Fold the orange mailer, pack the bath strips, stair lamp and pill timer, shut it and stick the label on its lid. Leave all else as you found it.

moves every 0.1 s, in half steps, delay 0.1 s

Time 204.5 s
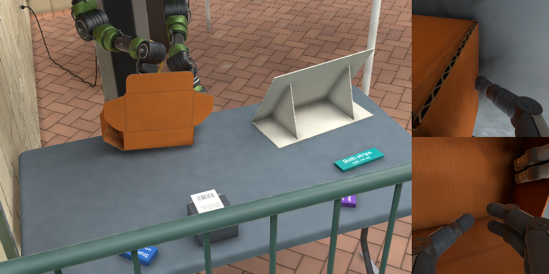C535 R446758657529596499590474535015t500484646i512516647m488515646e383699727 L470780673482587454595527514004t500501643i512479645m488480646e457710781

R628496530521490501500 Lt500483490i500506499m500518493
R598496523515492502500 Lt500481488i500507498m500520492
R556496516 Lt500479486i500510497m500522491
Lt500481488i500508498m500520492
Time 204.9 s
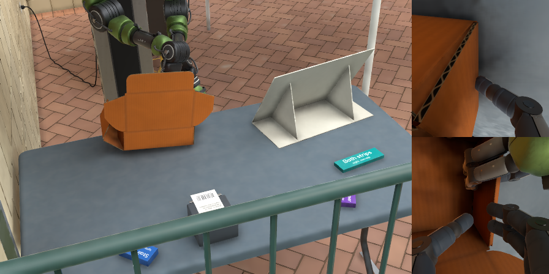C535 R466758662528595511588470537016t500483645i512516647m488515646e399686718 L470780673482587454595527515004t500501643i512479645m488480646e457710781

Lt500483490i500506499m500518493
Lt500480487i500508498m500521491
Lt500477485i500511497m500523490
Lt500476483i500513496m500525489
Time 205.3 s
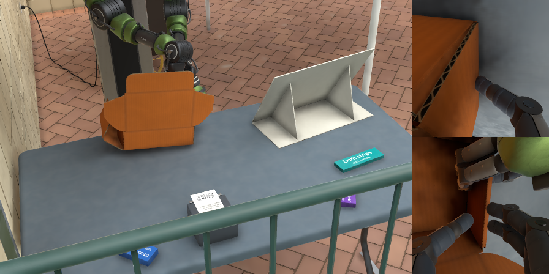C535 R467758663528595512588469537016t500483645i512516647m488515646e401684717 L470780673482587454595527514004t500501643i512479645m488480646e457710781

Lt500477484m500524489
Lt500478485i500511497m500523490
R496498502 Lt500476484i500513496m500525489
hold
Lt500479486i500510497m500523490
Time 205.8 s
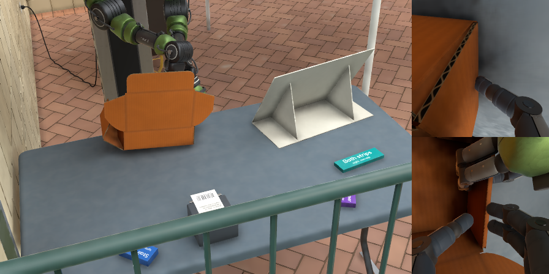C535 R467758662528595512588469537016t500483645i512516647m488515646e401684717 L470780673482587454595527514003t500500643i512480645m488480646e457710781

Lt500477484i500512496m500524489
Lm500525489
hold
L497498501498500499500
R494504501 L497500501501500494500
R492508502 L496504502503500488500
R489512503 L497504501505500484500
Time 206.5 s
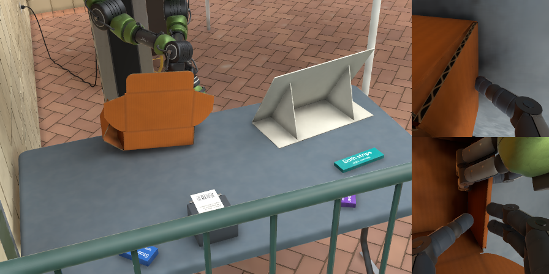C535 R467758663528595512588469537016t500483645i512516647m488515646e401684717 L470780673483587454595526514003t500500643i512480645m488480646e457710781

R489514503 L496504500503500483500
R492516502 Lt500478485i500511497m500523489
R494518501 Lt500477484i500512496m500525489
R499520502
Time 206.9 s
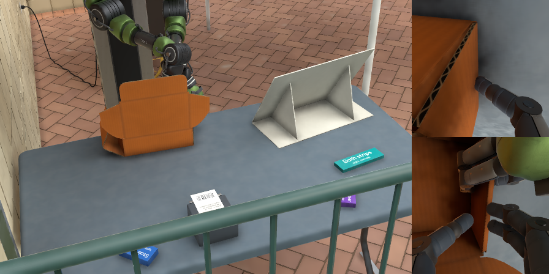C535 R465761663528595512588469537016t500483645i512516647m488515646e400685717 L470781672491589456597517515003t500500643i512480645m488480646e456710779

R501522503
R501526503
R498530503
R498530503
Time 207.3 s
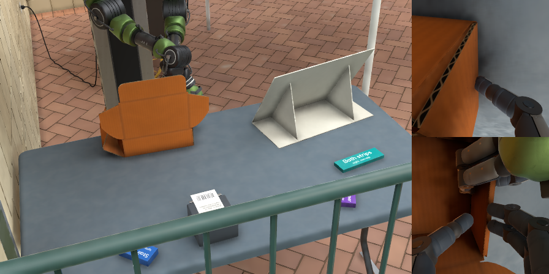C535 R466762663529595512587469537016t500483645i512516646m488515646e401684716 L470781672492589456597517515003t500500643i512480645m488481646e456710779

hold
hold
Ri500497502
Rm500500501
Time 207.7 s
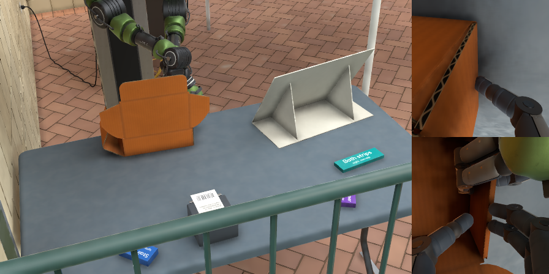C535 R466763663530595513587467537017t500483645i512518645m488516646e402683715 L470781672492589456597517515003t500500643i512480645m488481646e456710778

Ri500496502
hold
Ri500495502
R491510504
R489494503i500494502
R489488503
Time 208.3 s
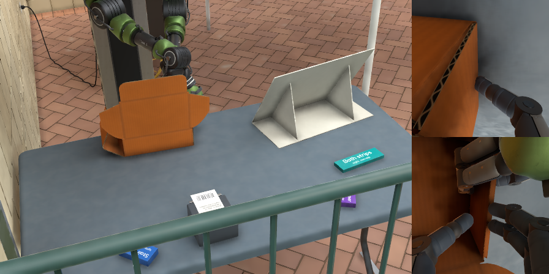C535 R466763662530595513587467537018t500483645i512518647m488516647e401683716 L470781672491589456597517515003t500500643i512480645m488480646e456710778

R491490504
R492498502i500493499
R493506503i500493498
R493514503i500493497
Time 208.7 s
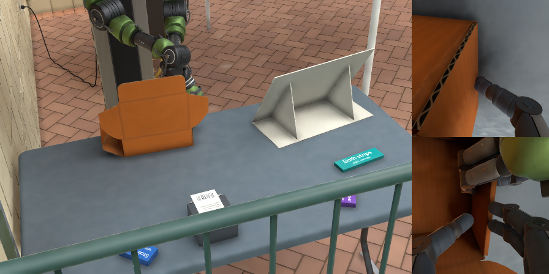C535 R465762662529595512588469537018t500483645i512518649m488516647e400685717 L470781672492589456597516515003t500500643i512480644m488480646e456710779

R493522503i500492496
R491526504
R491528504i500490496
R489528503501500503500
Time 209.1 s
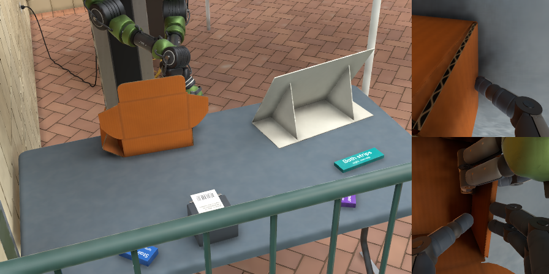C535 R465763662530595512587468537018t500483645i512520648m488516647e400684717 L470781672492589456597516515003t500500643i512480644m488480646e456710779

Ri500488497m500499500
R491528504
Ri500486496
Lt500477485i500512497m500526488
Ri500485496
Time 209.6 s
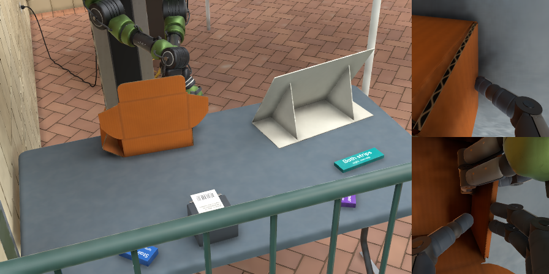C535 R465763662531594513587467537019t500483645i512520647m488517646e400684716 L470781672492589456597516515003t500500643i512480645m488480646e456710778

Ri500484496
Rm500498502
R491522504i500483496
R493506503
R493494503i500482496
R493486503i500482495
R493482503i500482494
